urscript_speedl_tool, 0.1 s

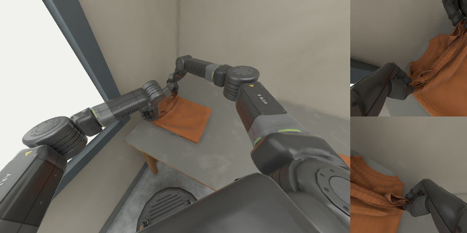R 6 499 617, 22 97 -9, -77 23 60, 0, tips 15 36 125, 22 50 126, 3 50 126, -12 47 122, -28 49 109. L -104 500 404, 18 97 -14, 71 -23 -67, 0, tips 15 -36 125, 20 -52 126, 4 -49 127, -13 -46 122, -28 -49 109. Base. Head -22 48. Camera 572, 1 77 64, 100 -2 0

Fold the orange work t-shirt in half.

speedl(in_tool([0.012, 0.046, 0.055, 0.25, -0.04, 0.09]), a=5) # right
rq_move(255) # right
set_thumb([0.000, 0.000, 0.000]) # right
set_index([0.000, 0.000, 0.000]) # right
set_middle([0.000, 0.000, 0.000]) # right
set_ring([0.000, 0.000, 0.000]) # right
set_little([0.000, 0.000, 0.000]) # right
speedl(in_tool([-0.010, -0.039, 0.059, -0.24, -0.02, -0.11]), a=5) # left
rq_move(254) # left
set_thumb([0.000, 0.000, 0.000]) # left
set_index([0.000, 0.000, 0.000]) # left
set_middle([0.000, 0.000, 0.000]) # left
set_ring([0.000, 0.000, 0.000]) # left
set_little([0.000, 0.000, 0.000]) # left
set_base([0.000, 0.000, 0.00])
set_head([0.00, 0.00])
